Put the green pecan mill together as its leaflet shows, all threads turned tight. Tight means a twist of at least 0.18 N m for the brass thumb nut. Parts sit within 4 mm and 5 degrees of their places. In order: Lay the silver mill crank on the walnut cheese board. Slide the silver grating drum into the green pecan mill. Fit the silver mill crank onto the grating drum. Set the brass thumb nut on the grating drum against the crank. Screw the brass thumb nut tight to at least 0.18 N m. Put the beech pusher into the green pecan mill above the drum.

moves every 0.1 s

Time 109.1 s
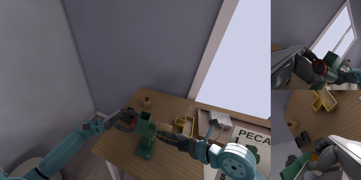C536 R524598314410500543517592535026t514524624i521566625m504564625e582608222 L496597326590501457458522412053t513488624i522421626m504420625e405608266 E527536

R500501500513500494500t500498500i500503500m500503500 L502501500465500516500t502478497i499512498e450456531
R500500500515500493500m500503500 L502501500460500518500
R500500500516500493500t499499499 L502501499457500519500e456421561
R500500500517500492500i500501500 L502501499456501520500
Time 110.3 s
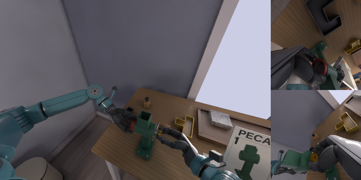C536 R524598314410500543540535585033t514522624i521571625m504571625e582611207 L496598327590500457511404524053t516488624i522420625m504420625e397573309 E527536

R500500499516500493500t501500501 L501500499459501519500
R500500500513500494500 L501500500465501517500t500478497
R500500500508500497500 L501499500479501511500
L501499500492501504500
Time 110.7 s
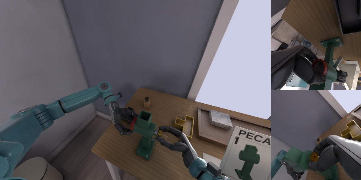C536 R524598313410500543543515589034t515522624i521571625m504571625e583611205 L496598327590500457531430564053t515488624i522420625m504420625e407576315 E527536

hold
hold
Rt500503500i500499501m500499501
Rt500506500i500493501m500493501
Ri500495500m500496500
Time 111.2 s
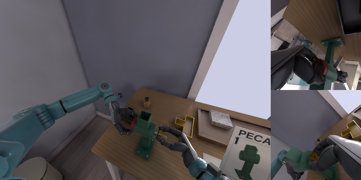C536 R524598313410500543543514589030t515525625i521570626m504570626e583611205 L496598327590500456532431565053t515488624i522420625m504420625e408576315 E527536

Rt500505500i500493500m500494500
Rt500504499i500495499m500498499
Rt501513496i500489497m500496498
Rt502522492i500484494m501494497 L501500499501500500500
R500500500496500502500t502523492 L501500499510500495500
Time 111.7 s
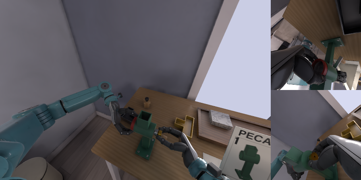C536 R524598313410500543543515589022t515527624i521565626m504564624e583611205 L496598327590500456531431565053t515488624i522420625m504420625e408576315 E527536

R501501500491500504500t502523492i499484494 L501500500522500489500
R501501500486500506500t503524492m500494498 L501500500534500484500
R501501501483500507500 L501499500543499480500
R501501501482500508500 L501499500547499478500
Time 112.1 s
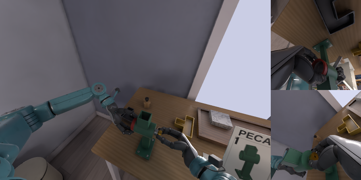C536 R524598313410500543540534585021t515527624i522564625m504563624e581612206 L496598327590499457512404527053t517488624i521420625m504420625e398573310 E527536

R501501501481501509500e499500509 L501499500547500478500
R501501501481501509500t503523492i498485495m500496498 L501499500547500478500
R501501501481500508500t503522493i499486496m500496499 L501499500547500478500t498479497i499512499
R501501501482500508500 L501499499546500478500
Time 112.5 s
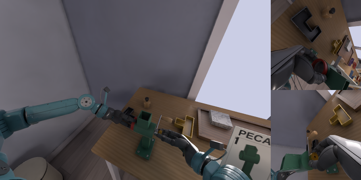C536 R524598314410500543535561572021t515527624i521564625m504563624e581611211 L496598327590500456480411459053t517488624i521420625m504420625e386568300 E527536

R501501500482500508500 L502499499545500478500
R501501500483500508500t504521494i498487496 L502499499544499479500
R501502501483500508500t504520494 L502500498542499480500
R501501501485500507500i498488496m500496499 L501501498537499482500
